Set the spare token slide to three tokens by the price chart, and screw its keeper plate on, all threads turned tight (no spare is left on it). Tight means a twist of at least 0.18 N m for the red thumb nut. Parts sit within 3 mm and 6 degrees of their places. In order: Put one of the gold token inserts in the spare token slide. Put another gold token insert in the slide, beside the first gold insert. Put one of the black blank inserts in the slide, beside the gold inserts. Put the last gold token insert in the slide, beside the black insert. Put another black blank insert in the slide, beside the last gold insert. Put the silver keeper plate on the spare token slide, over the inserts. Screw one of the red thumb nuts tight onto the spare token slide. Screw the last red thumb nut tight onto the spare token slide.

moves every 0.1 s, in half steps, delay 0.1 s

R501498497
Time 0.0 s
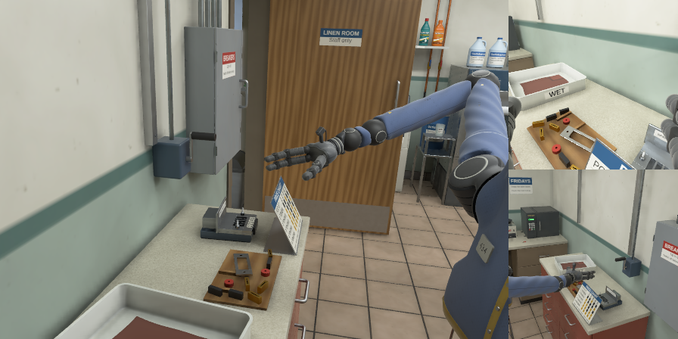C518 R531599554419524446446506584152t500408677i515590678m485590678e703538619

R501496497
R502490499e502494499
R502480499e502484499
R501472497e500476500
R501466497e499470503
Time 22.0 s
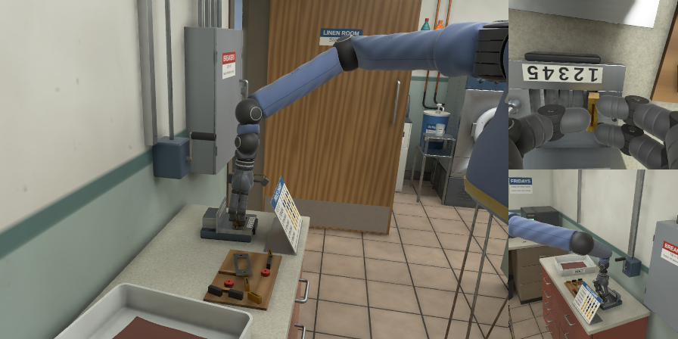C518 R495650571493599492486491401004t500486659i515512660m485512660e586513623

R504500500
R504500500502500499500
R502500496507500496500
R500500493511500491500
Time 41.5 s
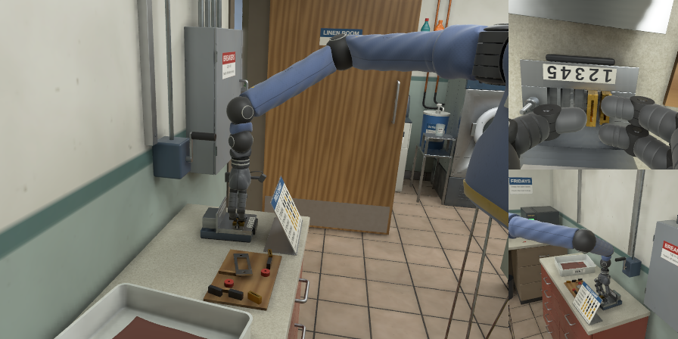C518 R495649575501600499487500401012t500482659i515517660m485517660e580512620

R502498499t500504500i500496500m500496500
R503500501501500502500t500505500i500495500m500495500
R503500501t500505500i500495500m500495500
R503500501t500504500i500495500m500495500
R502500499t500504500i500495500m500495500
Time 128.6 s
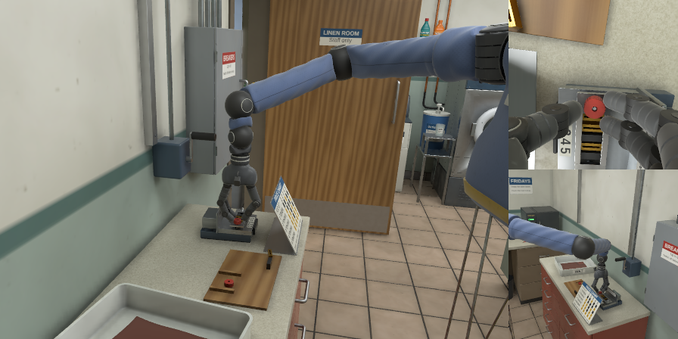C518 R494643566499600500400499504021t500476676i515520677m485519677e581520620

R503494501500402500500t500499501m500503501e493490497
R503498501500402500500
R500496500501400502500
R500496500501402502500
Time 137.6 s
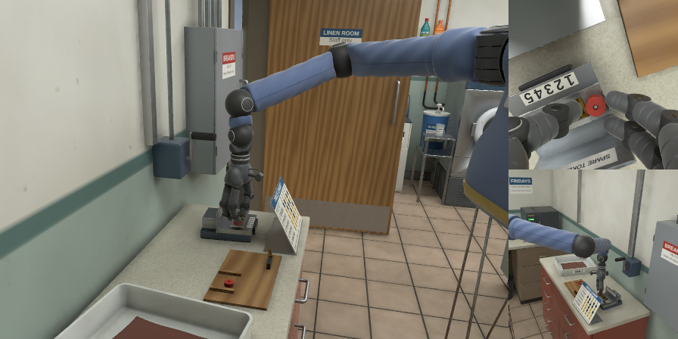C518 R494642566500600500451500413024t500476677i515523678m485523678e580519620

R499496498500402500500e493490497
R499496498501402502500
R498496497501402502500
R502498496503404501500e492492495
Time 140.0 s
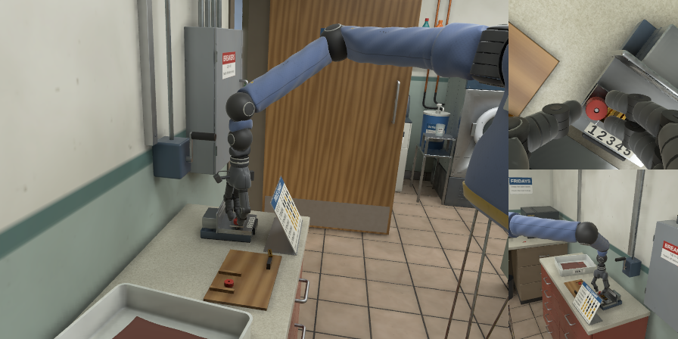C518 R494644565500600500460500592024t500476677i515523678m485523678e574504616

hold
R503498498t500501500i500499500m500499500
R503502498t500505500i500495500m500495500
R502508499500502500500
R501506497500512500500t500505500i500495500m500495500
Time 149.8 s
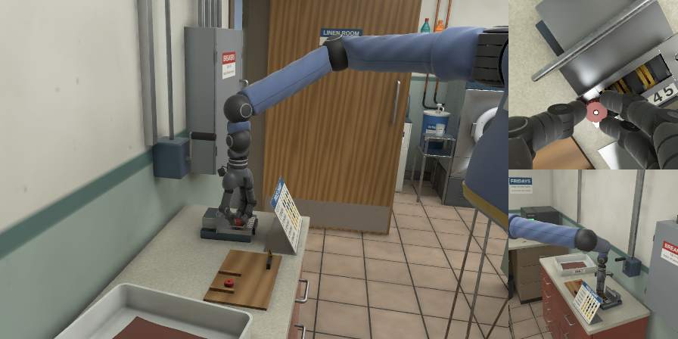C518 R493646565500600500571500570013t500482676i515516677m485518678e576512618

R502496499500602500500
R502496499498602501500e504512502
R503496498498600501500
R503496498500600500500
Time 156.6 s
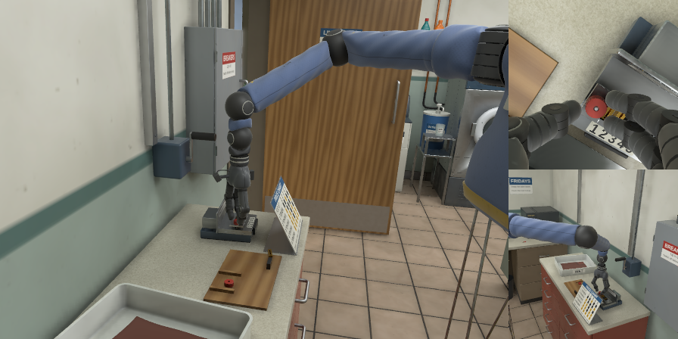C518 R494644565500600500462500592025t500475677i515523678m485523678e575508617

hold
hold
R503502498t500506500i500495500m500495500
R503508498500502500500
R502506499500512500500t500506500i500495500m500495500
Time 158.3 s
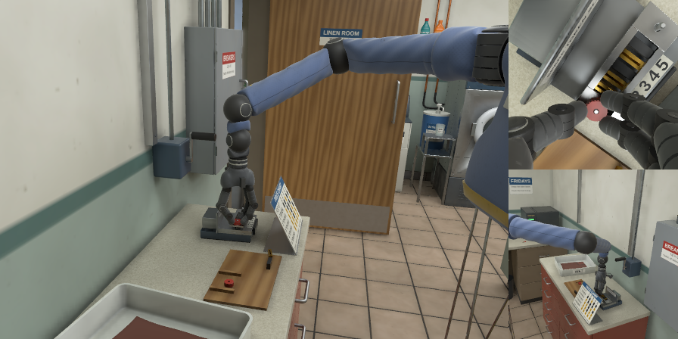C518 R493646566500600500592500540013t500482676i515517678m485518678e577515618

R503496501500600500500
R504496500500602500500
R504496500499602498500
R504498500497600499500e503510501
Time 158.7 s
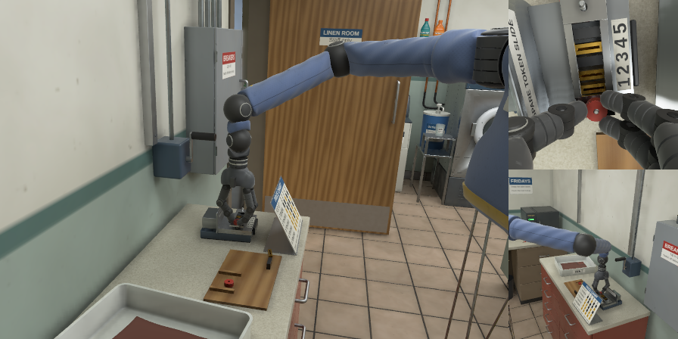C518 R493646566500600500591500459013t500482676i515517678m485518678e578518619

R503496498500600500500
R505496497500602500500
R505496497500600500500
R505496497500600500500e503512501
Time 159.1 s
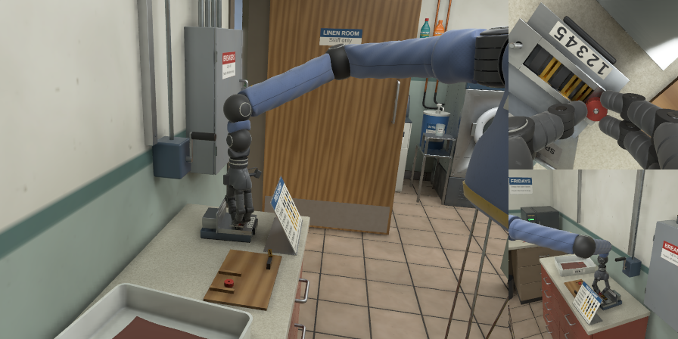C518 R494646567500600500540500408013t500482676i515517678m485518678e579520619

R505498497500598500500
R505496497498598501500
R504496495498596501500e503510501
R502496496500596500500
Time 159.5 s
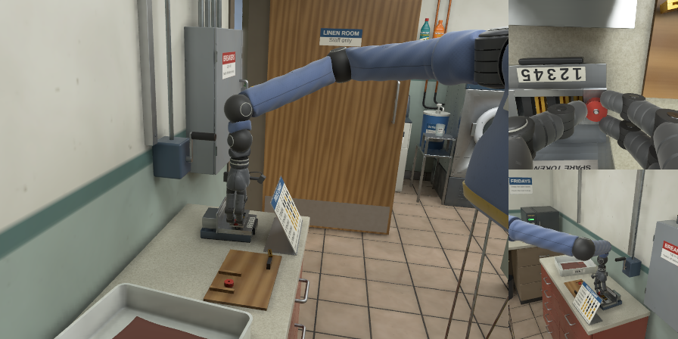C518 R494646567500600500469500405012t500482676i515517678m485518678e580523620

R502496496499596498500
R504498495498598501500
R502496496498598501500e503508501
R502498496500596500500
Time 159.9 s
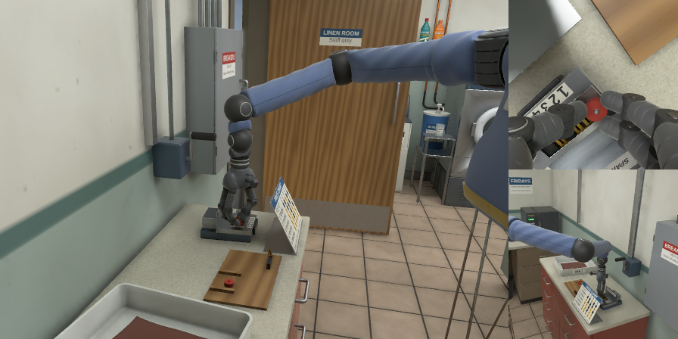C518 R494646566500600500415500448012t500482676i515517678m485518678e581525620

R501498494500596500500
R501496494498598501500
R501496494498598501500
R501498497500586500500e499506498
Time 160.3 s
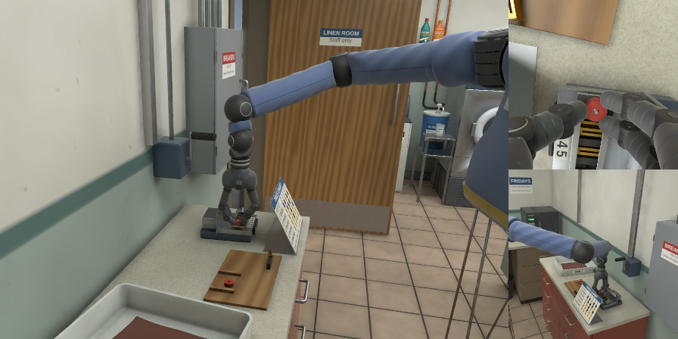C518 R495646566500600500401500516012t500482676i515517678m485518678e581527620

R501496497500570500500
R501496497500546500500
hold
R502496499500504500500
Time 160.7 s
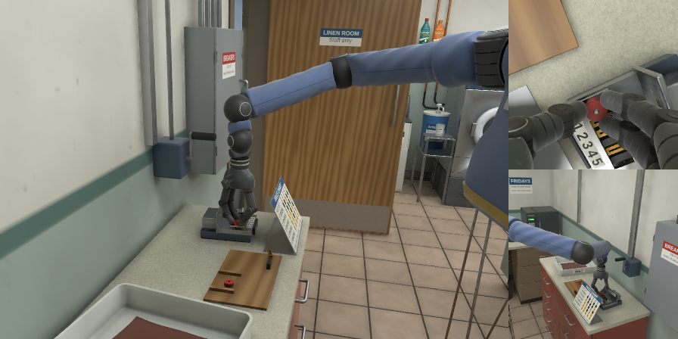C518 R494646565500600500422500562012t500482676i515517678m485518678e581528620

hold
Rt500510497i500493498
R501496497501506502500t500505498i500497499m500496498
R501496497501514502500t500500499i500501500m500501500
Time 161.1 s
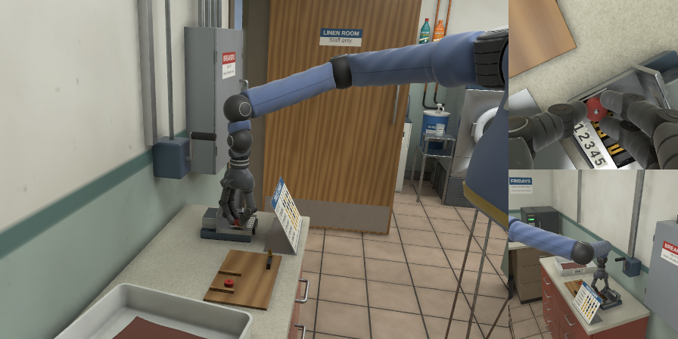C518 R494646565501600500423500564013t500482676i515517678m485518678e581528620

R503494498500508500500t500499500i500502500m500502500
R503490498500490500500t500498500i500503500m500503500
R502486499500458500500t500497500i500504500m500503500
R504484500500426500500
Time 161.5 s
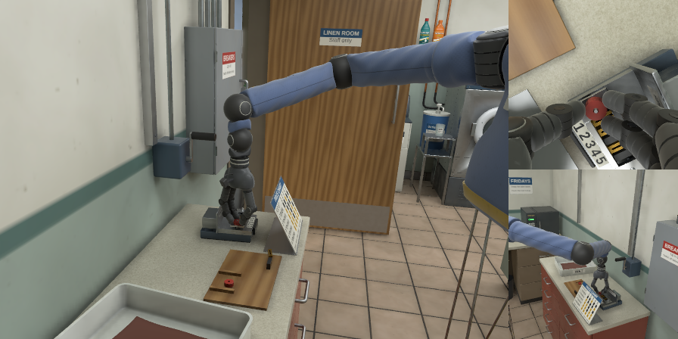C518 R494645565500600500422500563018t500480676i515520678m485520678e581528620

R504484500501406502500t500497500e498486501
R503486501501402502500m500501500e498484501
R503486501500402500500e498486501
R502490499500402500500e497492499
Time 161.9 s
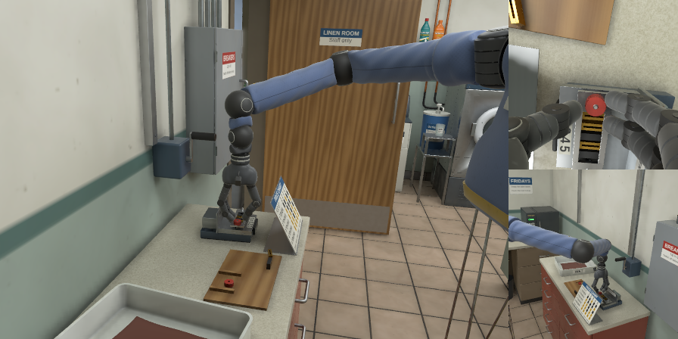C518 R495643566500600500400500501023t500476676i515522678m485522678e582525620

R502496499502400499500i500501500e497492499
R500496500503400501500
R500496500501402502500
R502496499500402500500
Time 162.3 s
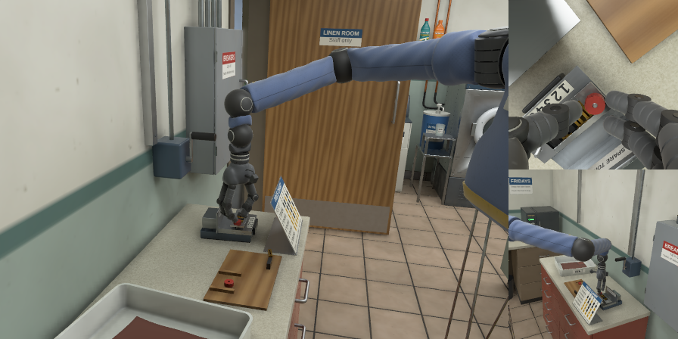C518 R494642566500600500425500434024t500476676i515523678m485523678e581523620

R502496499502400499500e493492497
R499496498502400499500
R499496498501402502500
R499498498501402502500e493490497
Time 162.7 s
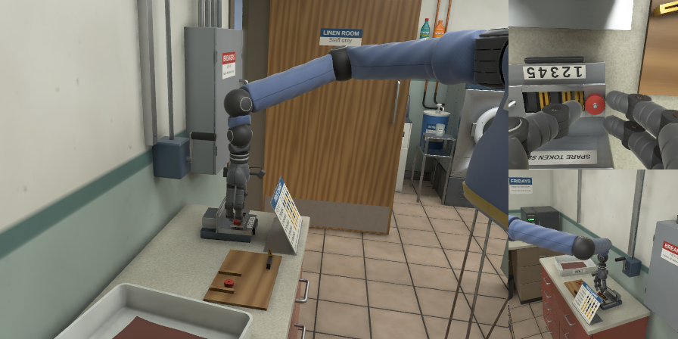C518 R494642566500600500487500401024t500476676i515523678m485523678e580521620

R502498499500402500500
R500496496500402500500
R501498497501402502500
R500496496501400502500e493490497
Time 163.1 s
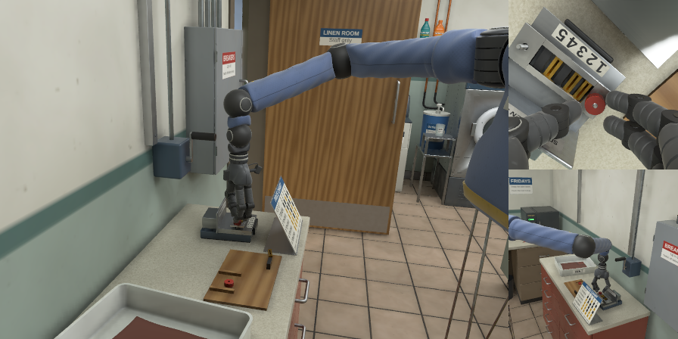C518 R493642566500600500555500417024t500476676i515523678m485523678e580519620

R501496497503400501500
R501494494503402501500
R501496494500402500500
R501496494500402500500e490488495
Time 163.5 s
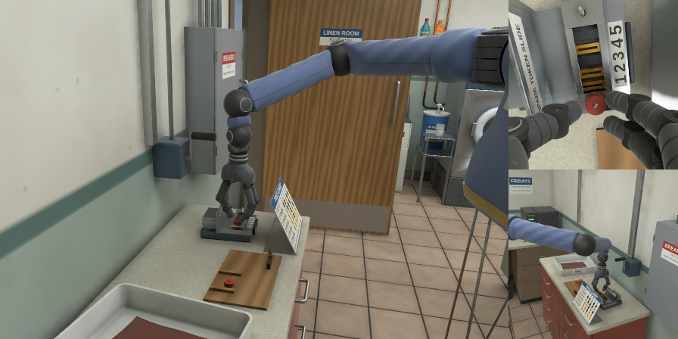C518 R493642566500600500597500474024t500476676i515523678m485523678e579517619

R502496496500402500500
R502498496501400502500
R504502495501402502500
R504504495501408502500e490494495
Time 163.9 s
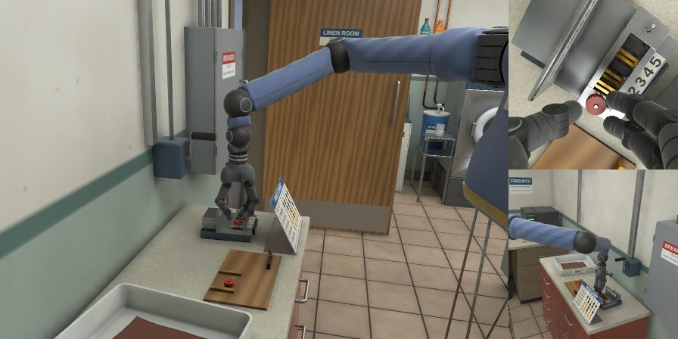C518 R493642566500600500589500545024t500476676i515523678m485523678e578514619

R504506495500424500500
R502504496500446500500
R503500498500472500500
hold
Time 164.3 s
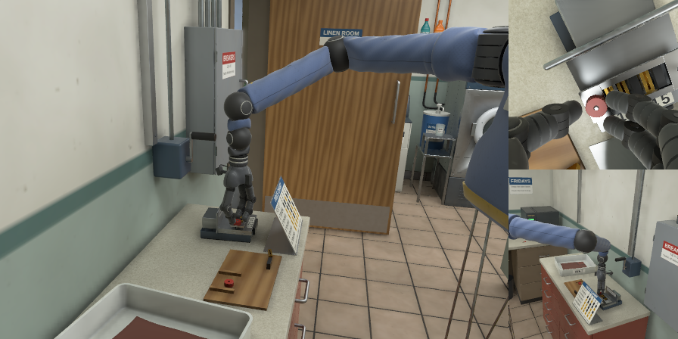C518 R493644565500600500558500582024t500476676i515523678m485523678e577513618

hold
hold
R501504497t500505500i500495500m500495500
R501510497500502500500
R501506497500512500500t500505500i500495500m500495500
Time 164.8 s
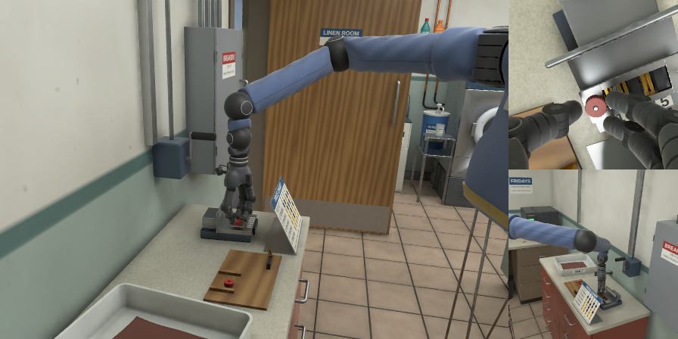C518 R493644565500600500556500583022t500477676i515522678m485522678e577513618

R502500499501528502500t500505500i500499500m500495500
R502498499500558500500t500506498i500495498m500494498
R502498499500586500500t500521490i500483493m500482492e503512501
R503498501500600500500t500534480i500472487m500471486
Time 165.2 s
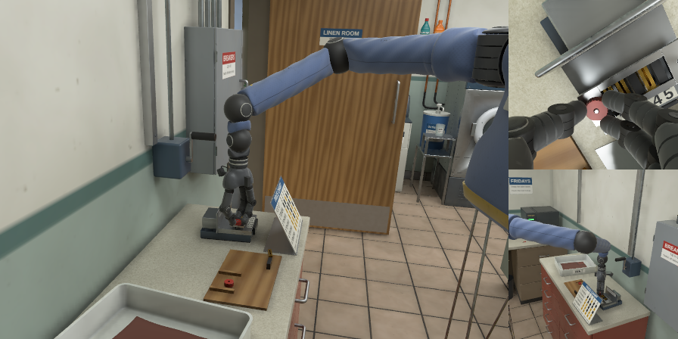C518 R493646565500600500568500574015t500481677i515519678m485519679e577515618

R503498501500602500500t500537476i500470485m500469484
R503500501500600500500t500534480i500471486m500471486e503516501
R502502499500598500500t500527483m500472486
R502502499499598498500t500528483i500472486
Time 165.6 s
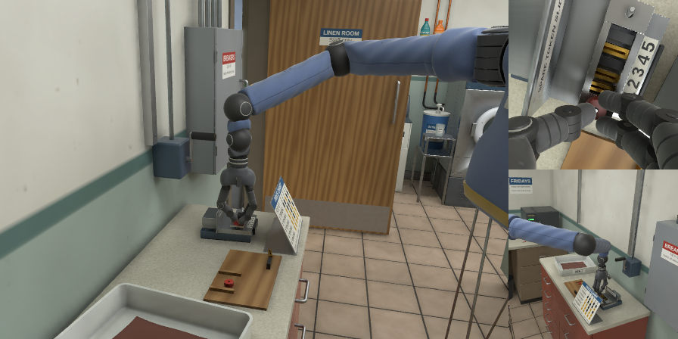C518 R493645566500600500600500502000t500491672i515515677m485514677e578517619

R503502501499600498500e503514501
R504502500500600500500
R504502500500598500500
R504502500499598498500e503512501
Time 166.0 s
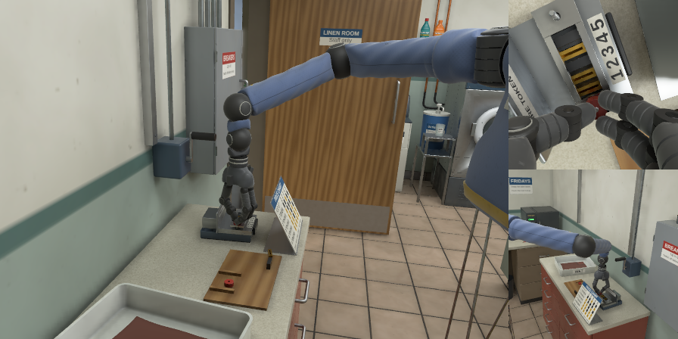C518 R493645566500600500577500436000t500491672i515514677m485514677e579520619

R504504500499600498500
R503504498500598500500
R502506496500580500500
R501506497498560501500
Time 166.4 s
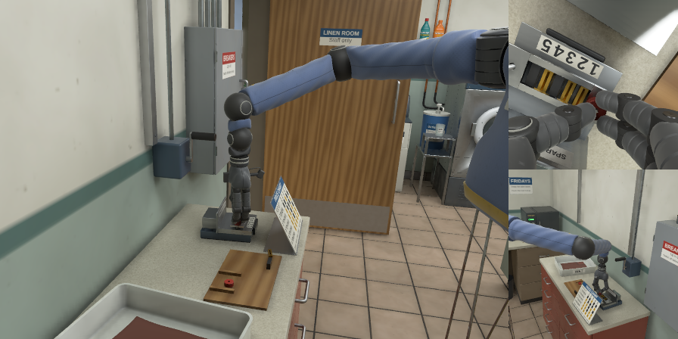C518 R494645567500600501518501402000t500491672i515511677m485515678e580522620

R498506497497534499500
hold
R496506498500504500500
hold
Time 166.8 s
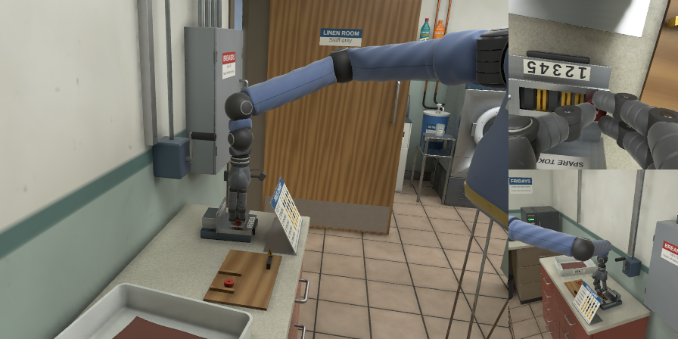C518 R495645567500600500492500400000t500491672i515508676m485516678e580523620

hold
R496506498500520500500e496498498
R498506497500538500500
R498506497498546501500
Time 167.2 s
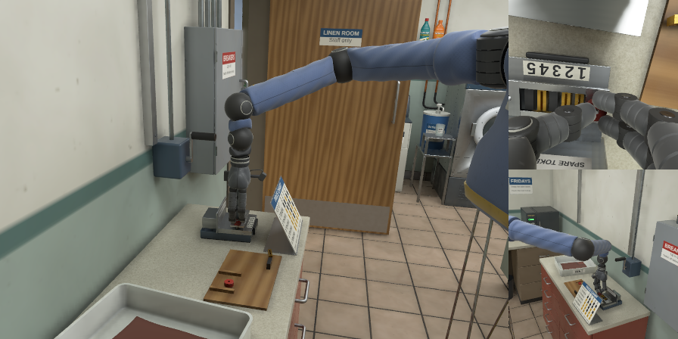C518 R495645567500600500487500401000t500492672i515508676m485517678e580523620

R498506497498544501500
R496506498500528500500
R496506498500512500500
hold
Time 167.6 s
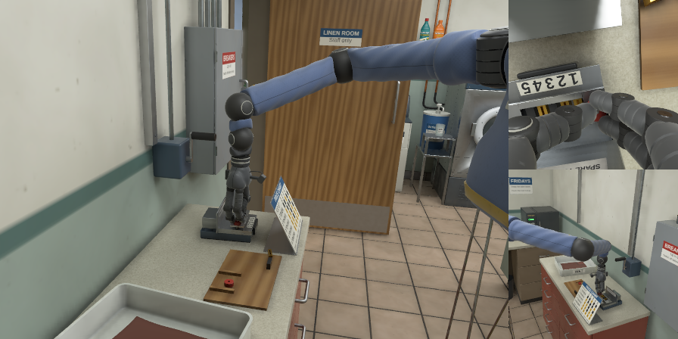C518 R495645566500600500461500408000t500492672i515505675m485517678e580523620

hold
R496502498t500524485i500486490m500472486
R496498498t500508496i500499497m500485494
R496494498t500489503i500514502m500502499
R496488498t500482505i500520504m500508501
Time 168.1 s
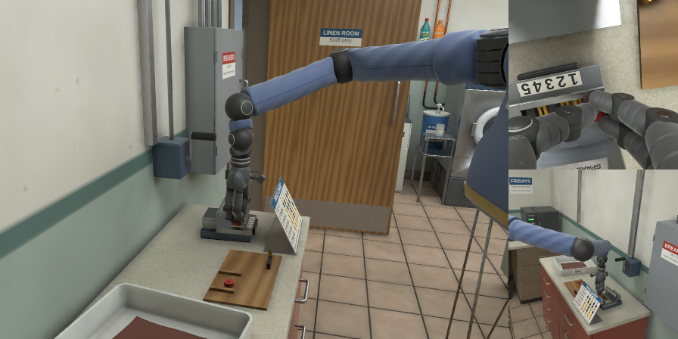C518 R495645566500600500460501408000t500492672i515505674m485517677e581523620

R497478499t500481505i500524506m500510501
R501468497t500489503i500521505
R504456495i500507501m500502500
R504448491t500501500i500499500e502478503
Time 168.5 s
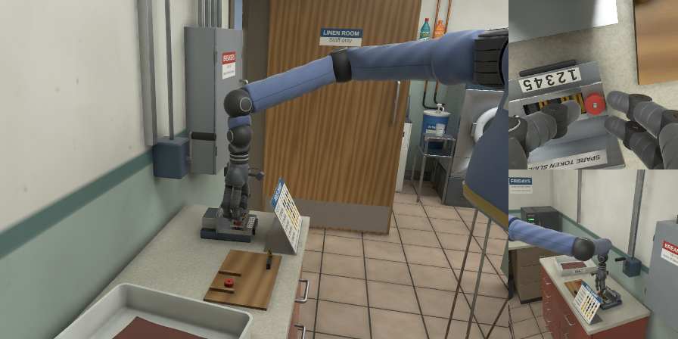C518 R494641566500600500459500409029t500474677i515526679m485525678e581522620

R501438476502488503500t500501500i500496499m500499500e496462500
R499436458503474505500e481446493
R501446438506460510500e480446491
R501462428509452513500e484468489
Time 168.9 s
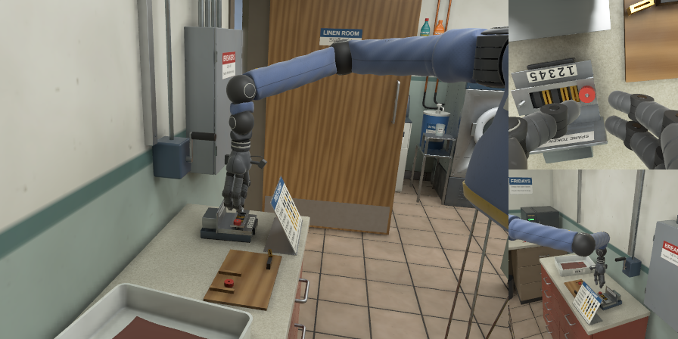C518 R494631563498600501465500406029t500474677i515526678m485525678e580514621

R501474428511448517500e486488493
R501484431511446517500
R500492433512446516500
R500490433512446516500
